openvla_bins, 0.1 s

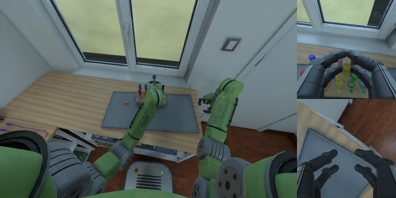R 393 52 713, 1 42 91, 44 81 -38, 34, tips 19 -25 147, 18 25 147, -18 25 147, -18 -25 147. L 41 -103 728, 5 -39 92, 100 2 -5, 0, tips 19 7 146, 18 -7 146, -18 -14 147, -18 16 147. Base. Camera 737, 0 -60 -80

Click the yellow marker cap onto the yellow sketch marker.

128 128 128 128 128 128 68 128 128 128 128 128 128 128 128 128 128 128 128 124 129 131 130 129 129 0 128 128 128 128 128 128 128 128 128 128 128 128 128 128 128
